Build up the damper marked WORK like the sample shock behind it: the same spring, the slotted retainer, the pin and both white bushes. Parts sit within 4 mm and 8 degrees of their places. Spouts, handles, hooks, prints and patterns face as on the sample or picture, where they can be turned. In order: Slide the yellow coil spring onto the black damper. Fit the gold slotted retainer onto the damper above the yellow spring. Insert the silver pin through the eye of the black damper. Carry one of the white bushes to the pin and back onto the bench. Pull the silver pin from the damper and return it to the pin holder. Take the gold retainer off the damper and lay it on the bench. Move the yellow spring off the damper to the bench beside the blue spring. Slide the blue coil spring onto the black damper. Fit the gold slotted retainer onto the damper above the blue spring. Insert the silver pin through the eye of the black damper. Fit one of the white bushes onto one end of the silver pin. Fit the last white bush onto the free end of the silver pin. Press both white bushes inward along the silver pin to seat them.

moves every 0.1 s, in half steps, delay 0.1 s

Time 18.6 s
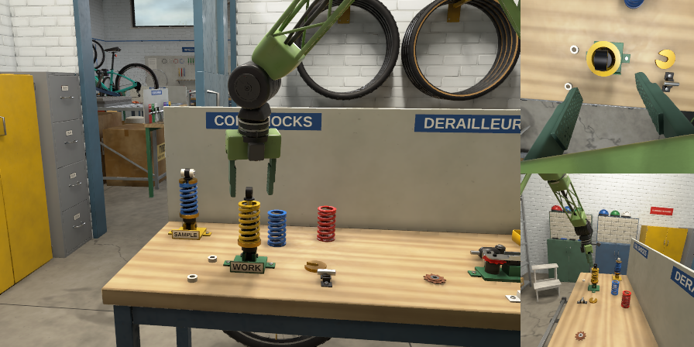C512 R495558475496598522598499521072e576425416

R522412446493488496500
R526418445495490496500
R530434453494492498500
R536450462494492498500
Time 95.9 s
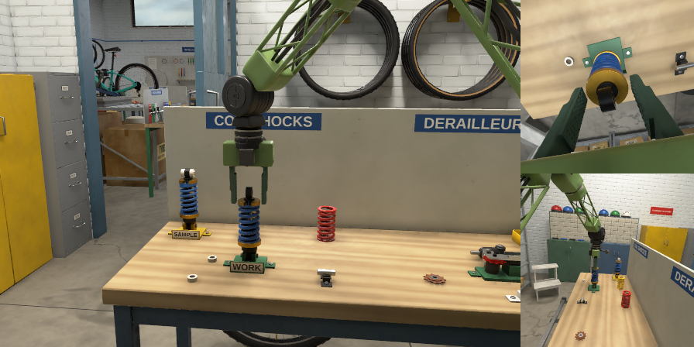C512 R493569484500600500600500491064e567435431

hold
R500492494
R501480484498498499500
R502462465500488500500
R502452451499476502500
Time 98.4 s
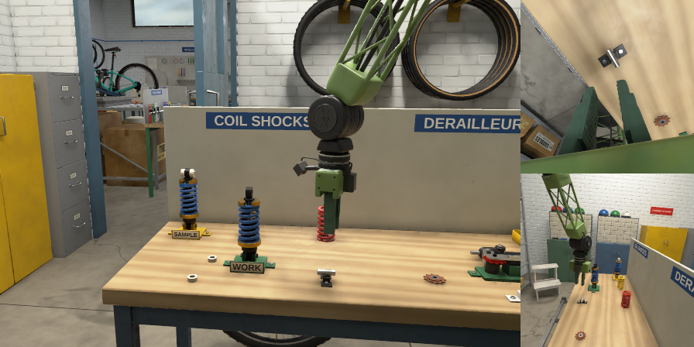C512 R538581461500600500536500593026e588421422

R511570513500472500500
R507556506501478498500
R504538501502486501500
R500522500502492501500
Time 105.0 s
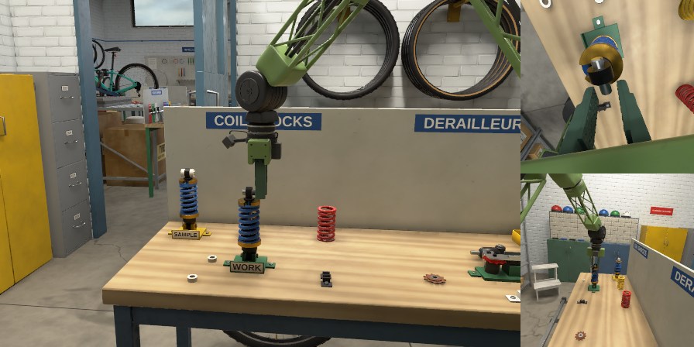C512 R501566483500600500511500599026e573431430

R531468473496502491500
R517478457496506486500
R496492443495506482504
R465514434495508476500
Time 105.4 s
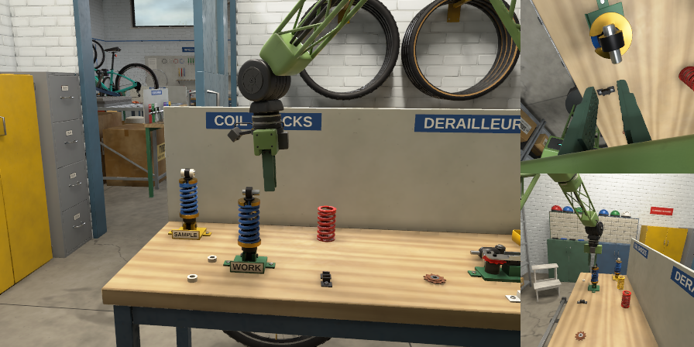C512 R505561476508600498514501599026e576428425

R445532438494508471500
R430552455492510469500
R426560477492510471500
R430566505491510473500
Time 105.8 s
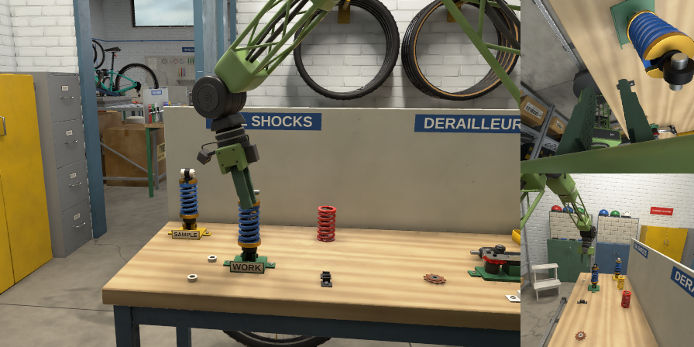C512 R493568465529596492521502598030e559437424

R439564524491510473500
R448562543493508473500
R455560554493508473500
R465558563493510473500
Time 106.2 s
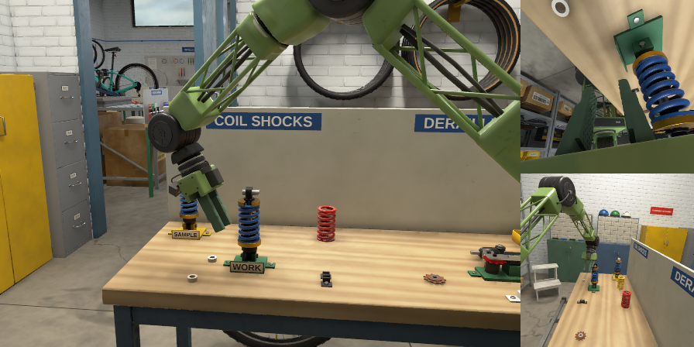C512 R480582471547587484528503596030e537459434

R474558569493510473500
R481554565495508476500
R488548555495506480500
R495538538496504484500
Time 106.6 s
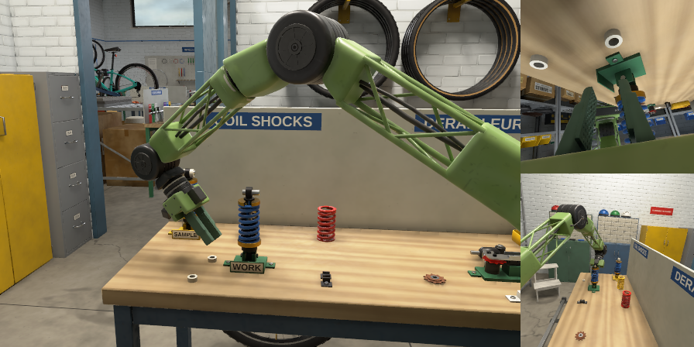C512 R474594485561575476535501594030e522484448

R500528521497502489500
R502516509500502494500
hold
R500502500500500500500
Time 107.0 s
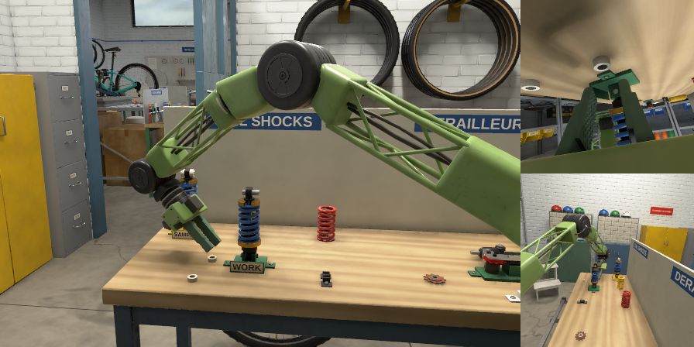C512 R474599489566570474537500593030e517496454

hold
R500500500
R500504500
R500514500
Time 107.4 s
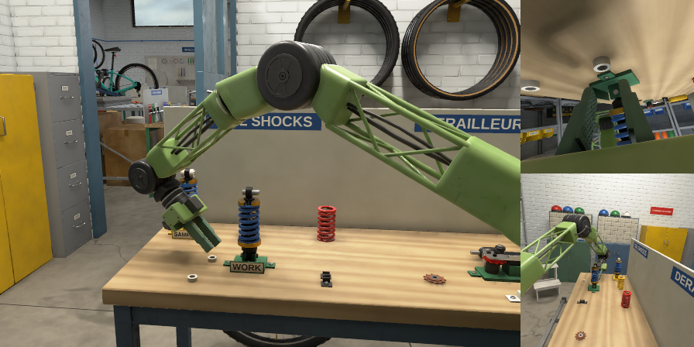C512 R474599489566571474537500593030e517496454

R500524500
R500528500
R500526500
R500520500
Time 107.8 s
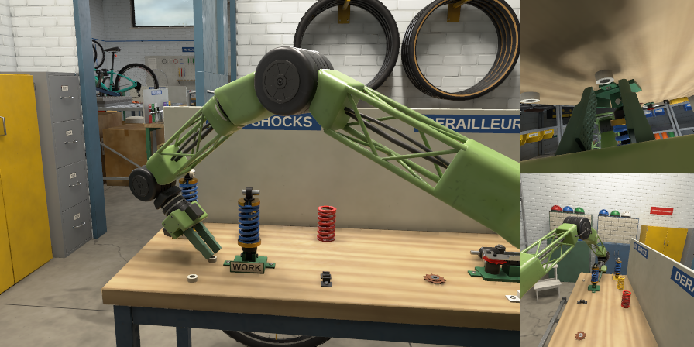C512 R474604489566570474537500593030e516498454

R500512500
hold
hold
R500500500500500500483
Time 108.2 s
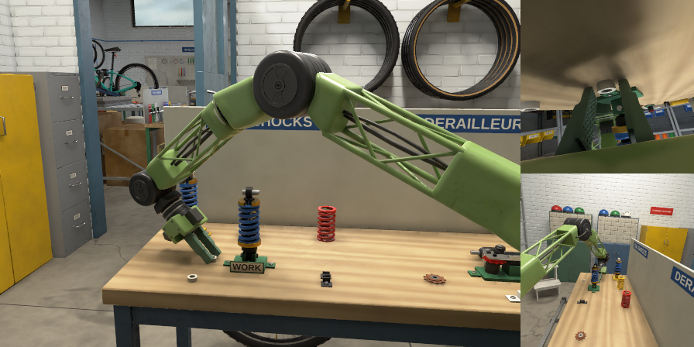C512 R474606489566570474537500593030e516500455

hold
hold
hold
hold
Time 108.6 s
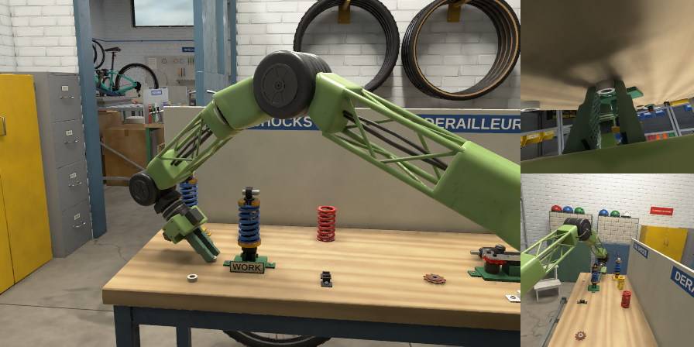C512 R474606489566570474537500593020e516500455

hold
R500498500499500502490
R501490502501500502500
R503478505503500505500
R512468518504496514500
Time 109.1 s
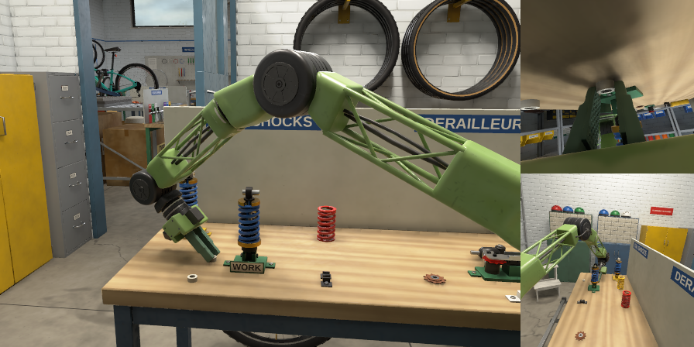C512 R474606489565571474537500593020e516499455

R522460533505494524500
R533456545506494531500
R540456551507494533500
R548458551509492534500
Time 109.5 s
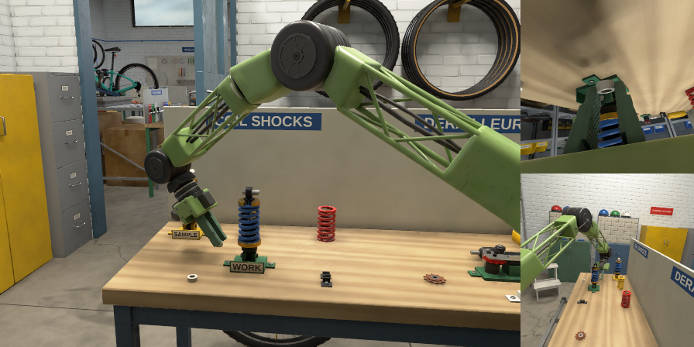C512 R478598495554581479533502594020e526485455

R551458546509492534500
R554456538509492534500
R556454529509494534500
R558450515508494536500
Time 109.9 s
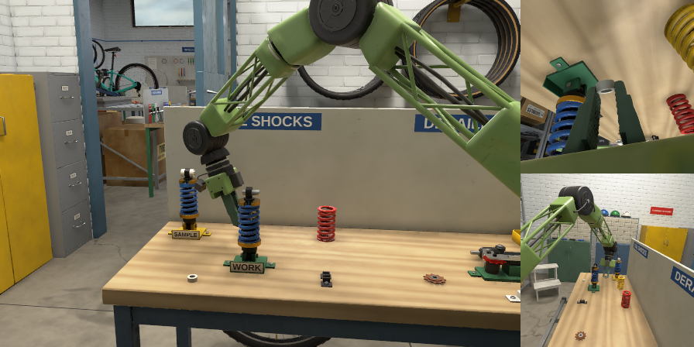C512 R489589505533594487527504596020e544465455

R558450502508492536500
R554448484509492534500
R547450468509492534500
R537452450509494534500
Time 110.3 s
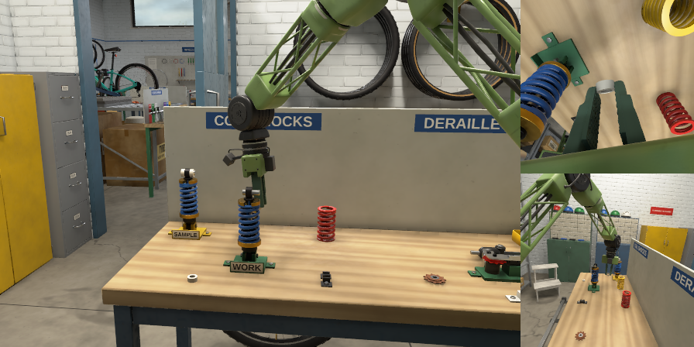C512 R502578506508600494521504598020e565444448

R526456439507494533500
R512460431508492531500
R499466431508492529500
R485474442505494526500
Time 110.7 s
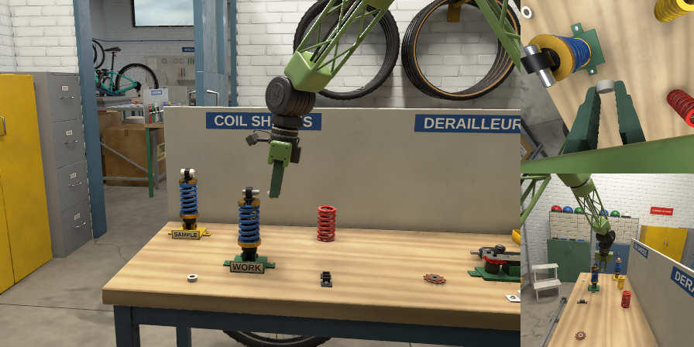C512 R508568493483598501514502599020e582429435

R479482457502496521500
R477492477502498513500
R481496488502498507500
hold
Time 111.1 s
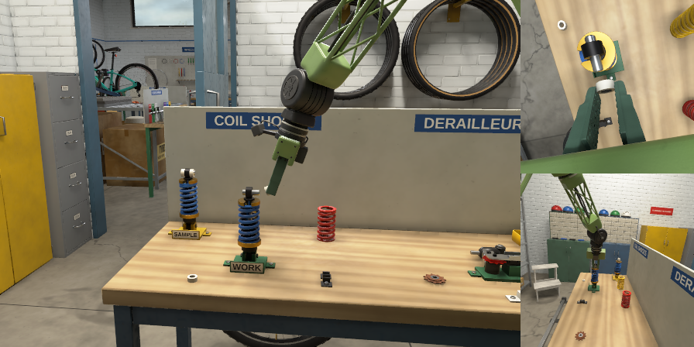C512 R504564484467594504511500599020e587424427

hold
hold
hold
R494500500
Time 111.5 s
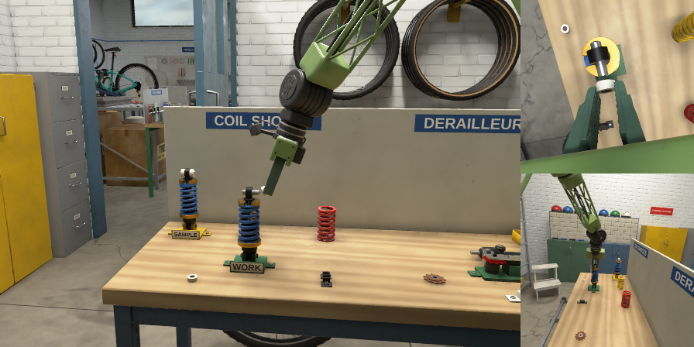C512 R503564483466594504511500599020e587424427

R489500501
R489502503
R491502502
R494504500499500502500
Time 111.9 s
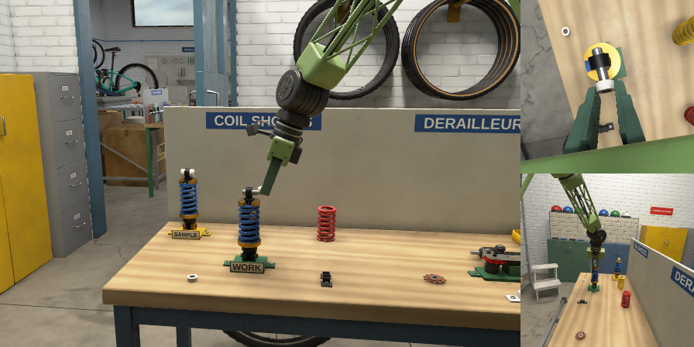C512 R501564484466594504511500599020e586424427

R498506501500500506500
R498506501501500513500
R496504499501500517500
R496504499501500519500
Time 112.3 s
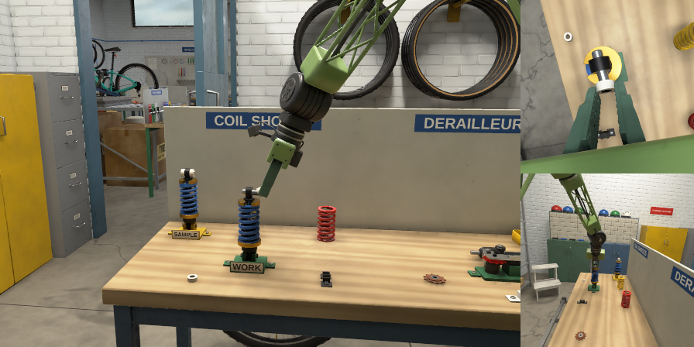C512 R500565484460591504511500599020e586424428

R498504499501500519500
R498504499501500517500
R498504499502500515500
R498504499502500515500
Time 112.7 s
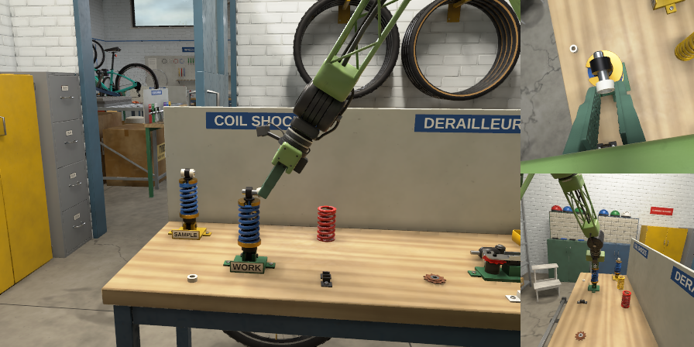C512 R499565484447585505511500599020e588424429

R498504499501500517500
R496504499503500520500
R496504499502500521500
R496504501503500520500
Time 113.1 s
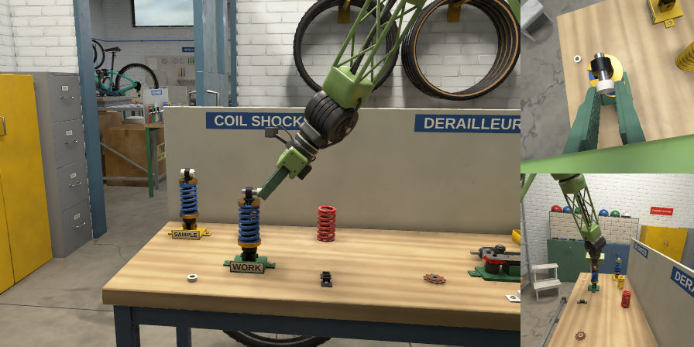C512 R498565484435576507511500599020e589424431

R499502502501500513500
R504500501
R504502499501500502500
R502504499501500504500
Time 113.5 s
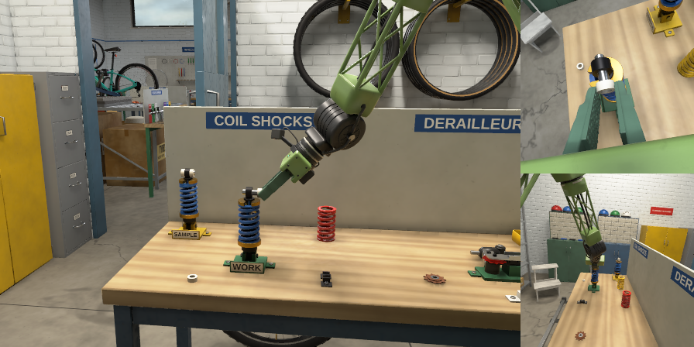C512 R498565484429570507511500599020e589425433

hold
R502504501500500500500
hold
hold
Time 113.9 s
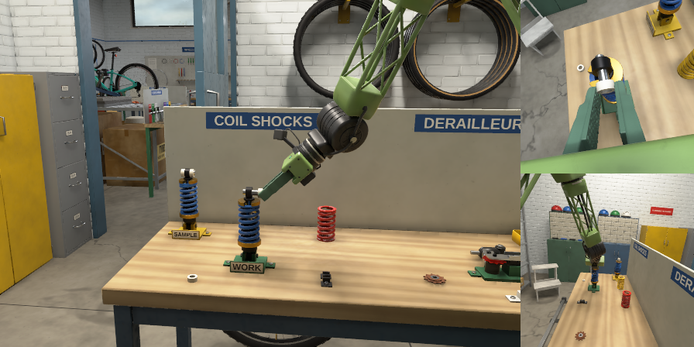C512 R498565484427568508511500599020e589425434

R500502500499500496500
R500500500498500491500
R494498500
R489498501
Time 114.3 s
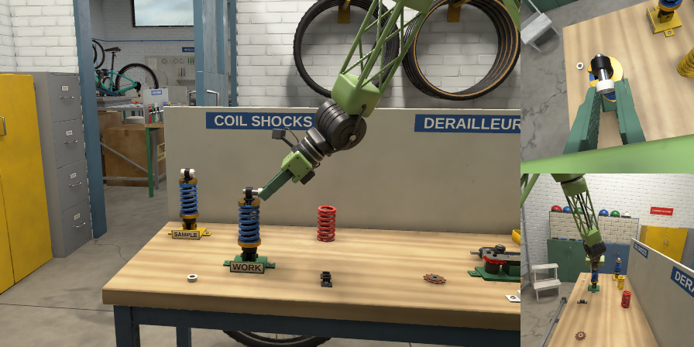C512 R498565484430571507511500599020e589425433

R487500501
R489498501
R493500502
R498500501500500500510
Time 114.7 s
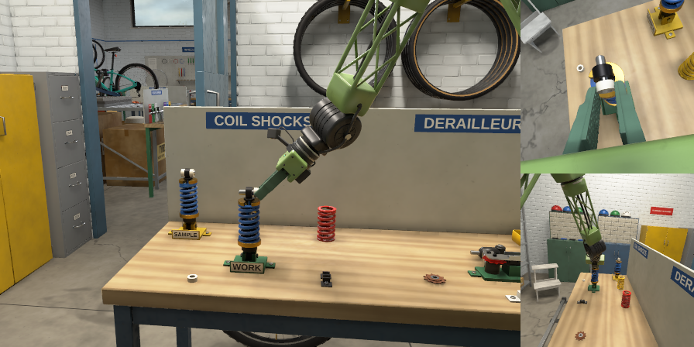C512 R495565484430571507511500599020e588426433

hold
hold
hold
R502498501
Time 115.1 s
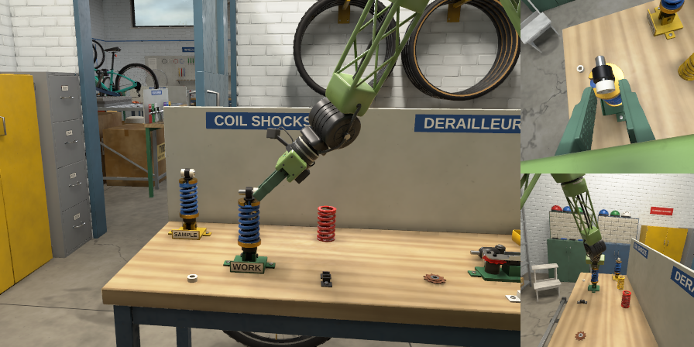C512 R495565484430571507511500599030e587426433

R509490498
R519482493
R528476483494504492500
R532476476488510484500
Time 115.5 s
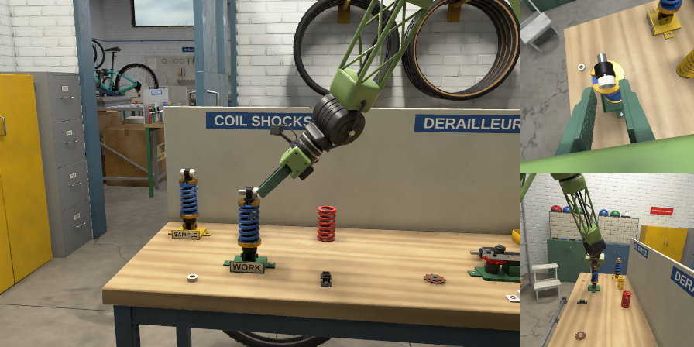C512 R498562483430571507511501599030e590424432

R523482469488510482500
R509492467488510482500
R501498467488510484500
R497498468488510484500
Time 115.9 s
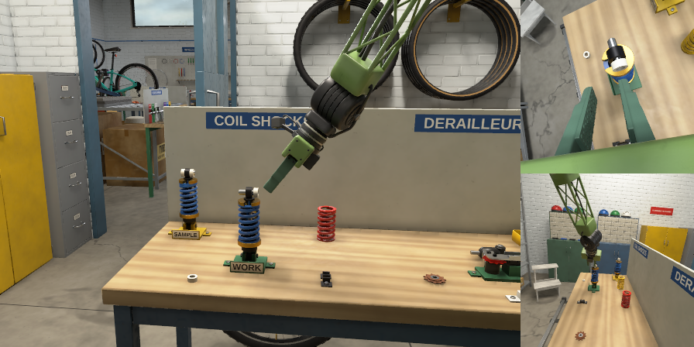C512 R502559477441580505520508598030e594420424

R492504471486510484500
R485512473487510482500
R482512474488512482500
R479514473487512482500
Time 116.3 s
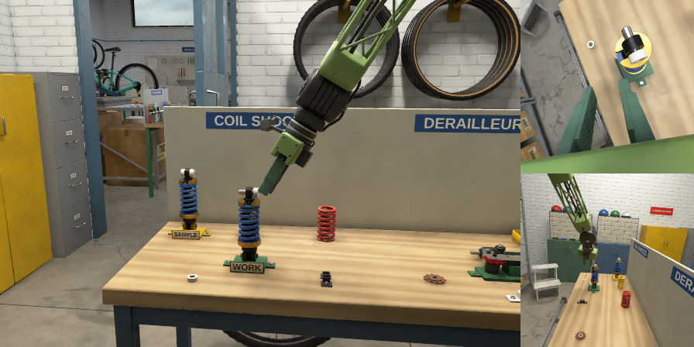C512 R500560470451587502528514595030e592420420

R476516476487512482500
R473520478485512481500
R467522476481514478500
R460528478481516474500
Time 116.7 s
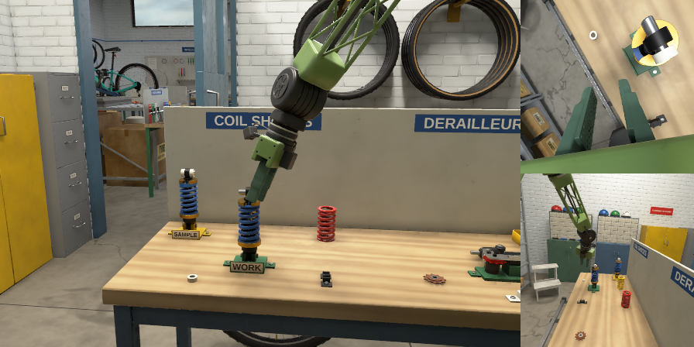C512 R494564465464593496539519590030e585422420

R457530482481518472500
R458530486479518471500
R457532490479518473500
R459532492479518473500
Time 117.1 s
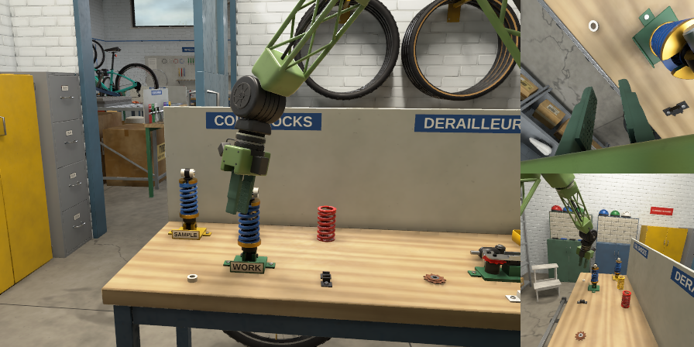C512 R485570461484597485555522581030e570430424

R459530492479518473500
R459534497479518473500
R461536497479516473500
R463536500479516473500
